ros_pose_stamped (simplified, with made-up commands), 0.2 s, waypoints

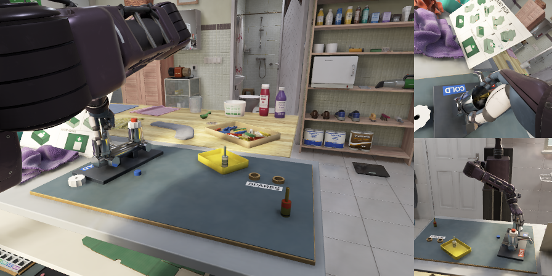R 515 132 921, 1 -1 -100, 87 50 0, 59, tips 12 4 104, 20 75 105, 5 75 105, -8 33 53, -18 33 48. Base. Camera -114 -383 1155, 92 26 -30, 27 -96 -1
pose: {position: {x: 0.5150, y: 0.1320, z: 0.9214}, orientation: {x: 0.499, y: 0.866, z: -0.004, w: 0.008}}
gripper: {position: 0.0586}
thumb: {thumb_x: 0.0121, thumb_y: 0.0036, thumb_z: 0.1044}
index: {index_x: 0.0204, index_y: 0.0746, index_z: 0.1054}
middle: {middle_x: 0.0055, middle_y: 0.0751, middle_z: 0.1054}
ring: {ring_x: -0.0085, ring_y: 0.0334, ring_z: 0.0533}
little: {little_x: -0.0180, little_y: 0.0331, little_z: 0.0481}
base: {forward: 0.0000, left: 0.0000, turn_left: 0.000}

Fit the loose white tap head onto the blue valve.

pose: {position: {x: 0.5141, y: 0.1313, z: 0.9509}, orientation: {x: 0.499, y: 0.866, z: -0.004, w: 0.008}}
gripper: {position: 0.0594}
thumb: {thumb_x: 0.0122, thumb_y: 0.0037, thumb_z: 0.1045}
index: {index_x: 0.0204, index_y: 0.0745, index_z: 0.1054}
middle: {middle_x: 0.0054, middle_y: 0.0759, middle_z: 0.1054}
ring: {ring_x: -0.0085, ring_y: 0.0333, ring_z: 0.0547}
little: {little_x: -0.0174, little_y: 0.0329, little_z: 0.0483}
base: {forward: -0.0002, left: -0.0001, turn_left: 0.000}
